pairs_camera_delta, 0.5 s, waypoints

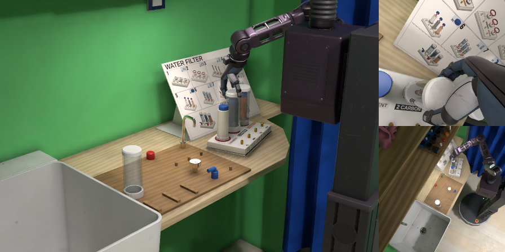R 155 -111 1828, 25 96 15, -56 1 83, 52, tips 13 6 104, 21 70 105, 6 71 105, -8 33 49, -18 34 44. Base. Camera 733, 0 -93 -36

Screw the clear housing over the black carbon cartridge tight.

position x=+1 y=+0 z=+0 rotation rx=+0.0 ry=+19.9 rz=+7.5 grip=-15 thumb thumb_x=-1 thumb_y=+17 thumb_z=-2 index index_x=-1 index_y=-11 index_z=-1 middle middle_x=-1 middle_y=-12 middle_z=-2 ring ring_x=+0 ring_y=+2 ring_z=-2 little little_x=+0 little_y=+0 little_z=+0 | base forward=+0 left=+0 turn_left=+0.0
